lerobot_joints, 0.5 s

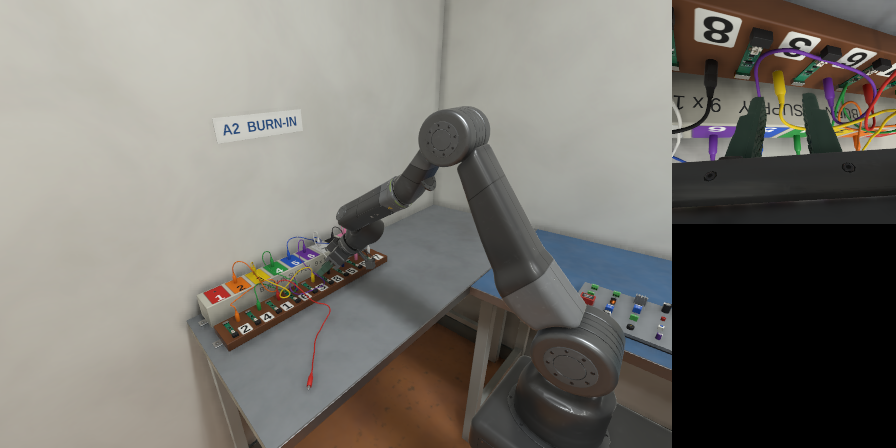R joints -5 43 79 45 24 -60, 707 77 887, 60 35 -72, -49 87 1, 30. Torso joints 390. Base. Camera 0 564 1406, 73 -57 -39, -64 -77 -7
{"j1.pos": -5.1, "j2.pos": 42.6, "j3.pos": 79.0, "j4.pos": 45.3, "j5.pos": 24.3, "j6.pos": -60.2, "grip.pos": 27, "t1.pos": 389.9, "forward.pos": 0.0, "left.pos": 0.0, "turn_left.pos": 0.0}

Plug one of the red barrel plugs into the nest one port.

{"j1.pos": -5.0, "j2.pos": 42.8, "j3.pos": 79.2, "j4.pos": 47.2, "j5.pos": 23.8, "j6.pos": -62.5, "grip.pos": 27, "t1.pos": 389.9, "forward.pos": -0.1, "left.pos": 0.1, "turn_left.pos": 0.0}
